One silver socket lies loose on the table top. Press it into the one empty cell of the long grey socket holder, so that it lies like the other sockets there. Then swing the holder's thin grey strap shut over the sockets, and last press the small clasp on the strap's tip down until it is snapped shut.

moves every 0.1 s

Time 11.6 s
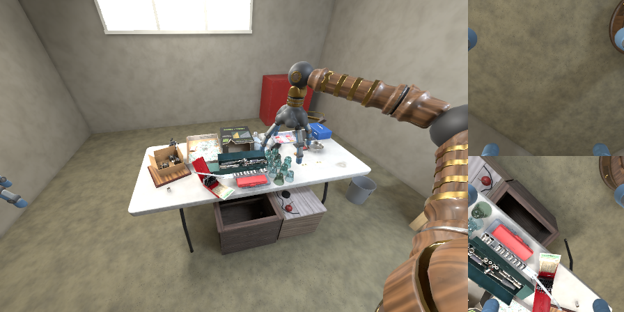C537 R559603412500600500402500478195t500390679i609500679m500609679r391500679e631545336 L313607331500600500598500522195t500610679i610500679m500390679r390500679e337527229

R501499499 L501499499
R501501499 L501500499
R501505499e498506503 L501504499e499506504
R501509499e498511502 L501509499e500511504
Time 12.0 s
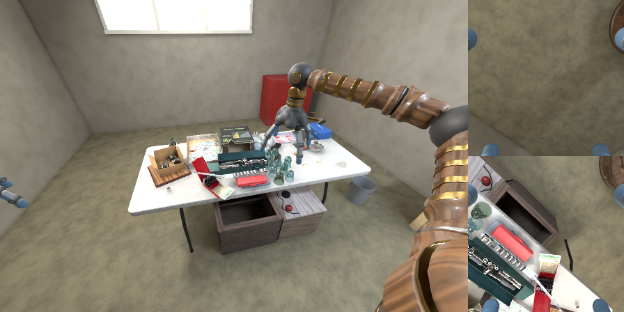C537 R559603412500600500402500478195t500390679i609500679m500609679r391500679e631544337 L313608332500600500598500522195t500610679i610500679m500390679r390500679e337527230

R501513499e497516502 L502513499e500516504
R501517499e497520502 L502516499e500520504
R501522499e498523503 L501520499e499523504
R501525499e499525503 L501525498e498525504
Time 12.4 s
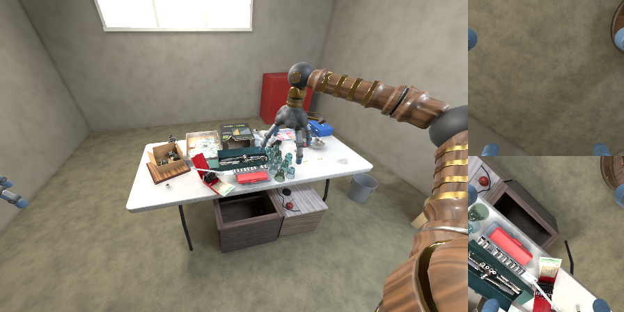C537 R559604412500600500402500478195t500390679i609500679m500609679r391500679e630544337 L313608332500600500598500522195t500610679i610500679m500390679r390500679e337526230

R501524499e498524503 L501524499e498523504
R501519499e498520502 L501519499e499521504
R501517499e498519502 L501516499e500520504
R501519498e498521502 L501518498e500521504
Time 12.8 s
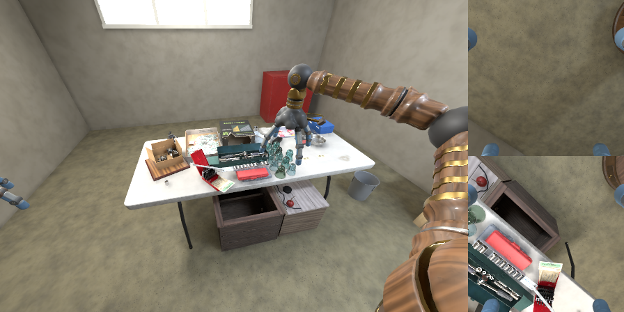C537 R559605412500600500402500478195t500390679i609500679m500609679r391500679e631544337 L313609331500600500598500522195t500610679i610500679m500390679r390500679e337527229

R501521498e498522502 L501519499e500522504
R501519499e497521502 L501518499e500522504
R501521499e498523503 L501520499e499523504
R501519499e498521503 L501519499e499521504
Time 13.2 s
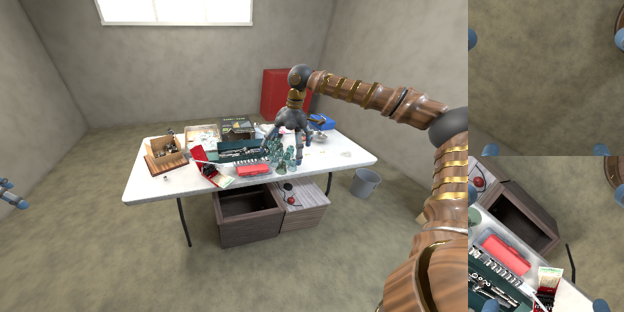C537 R559605412500600500402500478195t500390679i609500679m500609679r391500679e631545337 L313609331500600500598500522195t500610679i610500679m500390679r390500679e336527229

R501517499e498519502 L501517499e500519504
R501516499e497519502 L501516499e500520504
R501519499e498522502 L501519499e500522504
R501521499e498523502 L501520499e499523504
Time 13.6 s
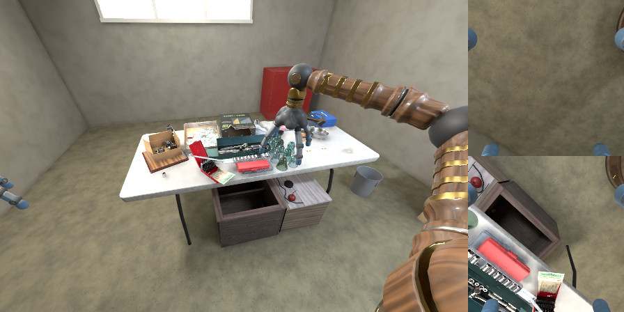C537 R559604412500600500402500478195t500390679i609500679m500609679r391500679e631544337 L313609331500600500598500522195t500610679i610500679m500390679r390500679e337527230

R501522499e498523502 L501520499e499522504
R501519499e498521502 L501518499e500521504
R501519499e498521502 L501519499e500522504
R501519499e498522502 L501519499e500522504
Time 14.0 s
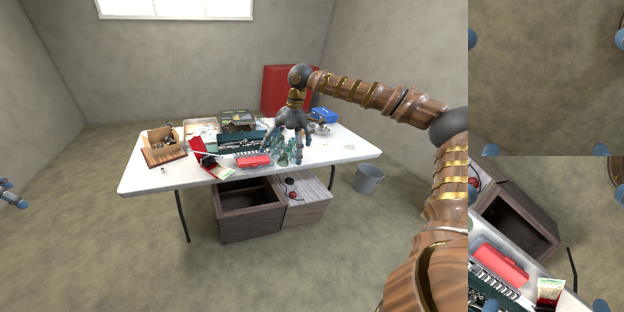C537 R559604412500600500402500478195t500390679i609500679m500609679r391500679e631544337 L313609331500600500598500522195t500610679i610500679m500390679r390500679e337527230

R501521499e498523502 L501521499e499523504
R501521499e498522502 L501520499e499523504
R501520499e498522502 L501519499e499522504
R501519499e498521502 L501518499e500521504
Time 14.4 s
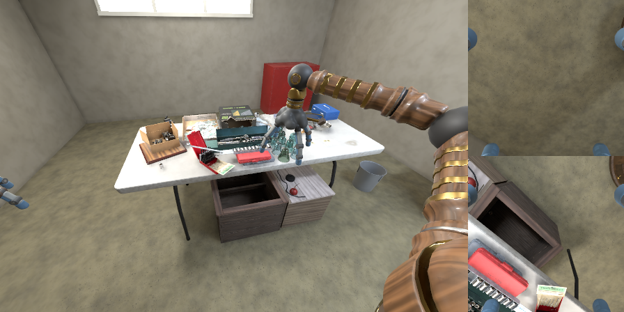C537 R559605412500600500402500478195t500390679i609500679m500609679r391500679e631545337 L313609331500600500598500522195t500610679i610500679m500390679r390500679e337527230

R501518499e497521502 L501517499e500521504
R501515499e497519502 L501515499e500520504
R501511499e497515502 L501511499e500516504
R501507499 L501506499e500510504
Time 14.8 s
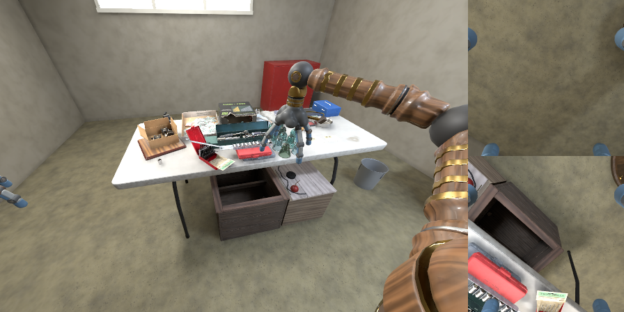C537 R559603412500600500402500478195t500390679i609500679m500609679r391500679e630544337 L313607331500600500598500522195t500610679i610500679m500390679r390500679e337527230

hold
hold
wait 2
Ri501500500r499500500
Ri508500497r492500497
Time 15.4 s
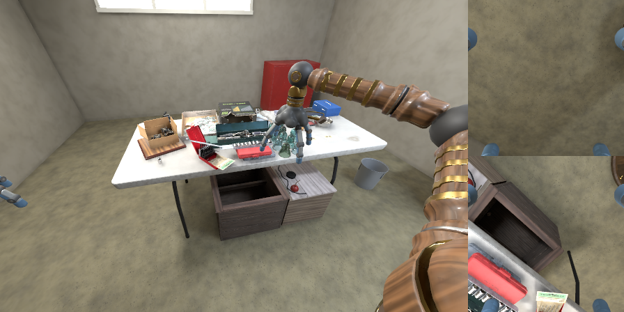C537 R559603412500600500402500478195t500390679i610500679m500609679r390500679e630545337 L313607332500600500598500522195t500610679i610500679m500390679r390500679e337527230

Ri517500492r483500492
Ri523500488r477500488
Ri528500483r472500483
hold
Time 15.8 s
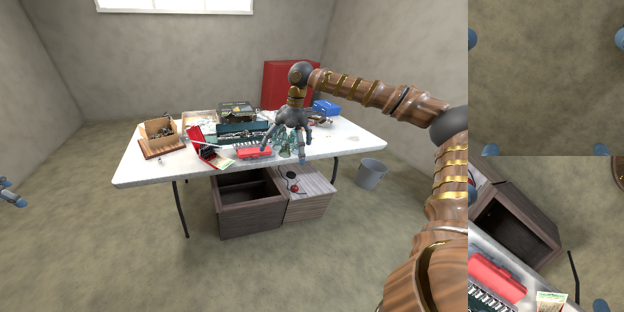C537 R559603412500600500402500478195t500390679i633500668m500609679r367500668e630545337 L313607332500600500598500522195t500610679i610500679m500390679r390500679e337527230

Ri513500490r487500490
hold
hold
R496498501499499502500t500504500m500496500 L511501511501492499500t500496500i496500500m500504500r504500500e495513510
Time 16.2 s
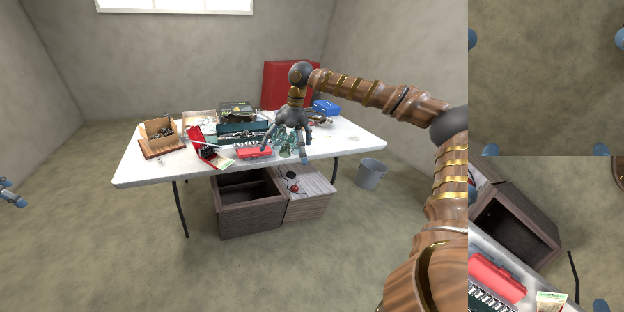C537 R559603412500600500402500478195t500390679i644500660m500609679r356500660e630545337 L314607332500600500597500524195t500610679i610500679m500390679r390500679e337527230

R490496502498498504500t500509500m500491500 L522502525502483497500t500490500i490500500m500510500r510500500e494517519
R485496504497498506500t500512500m500488500 L531504538503476496500t500488500i488500500m500512500r512500500e497512528
R484495505497497507500t500510500m500489500 L536505544504471495500t500490500i489500500m500511500r511500500e501504533
R483494505497497507500t500507500m500489500 L540505547504469495500t500493500i489500500m500511500r511500500
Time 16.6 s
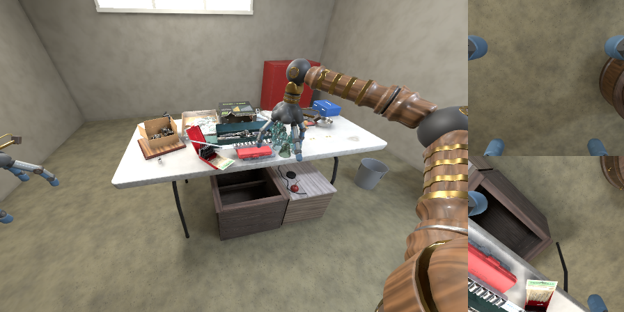C537 R551601414491599495404490474173t500403679i644500660m500596679r356500660e627547340 L328610349506600506580492559173t500596679i596500679m500404679r404500679e336532240

R482493504496497507500t500505500m500489500 L540504546504469495500t500495500i489500500m500511500r511500500
R482494505496497507500t500505500m500489500 L540504546505469495500t500495500i489500500m500511500r511500500e501514533
R482494505497497507500t500506500m500489500 L539505546505469495500t500494500i489500500m500511500r511500500e501517532
R482494504497497507500t500507500m500489500 L539506546505469495500t500493500i489500500m500511500r511500500
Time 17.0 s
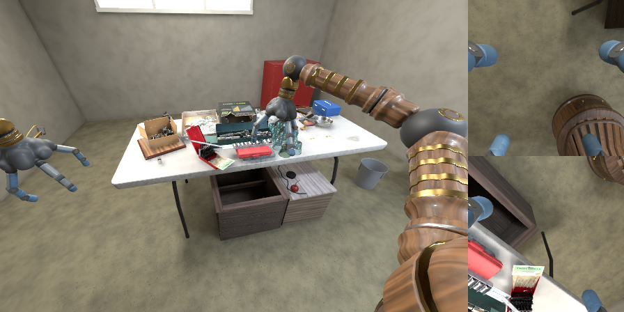C537 R543598416481598488407479470153t500410679i644500660m500583679r356500660e622550345 L345612371509599515543483589153t500589679i583500679m500417679r417500679e337535254

R482494504497497508500t500508500m500489500 L540504547505469495500t500492500i488500500m500512500r512500500
R482495505497497508500t500508500m500489500e486506510 L541504547505469495500t500491500i488500500m500512500r512500500
R482494505497497508500t500508500m500489500e485505510 L541505546505469495500t500491500i488500500m500512500r512500500
R482493504497497508500t500508500m500488500 L540505546505469495500t500491500i488500500m500512500r512500500
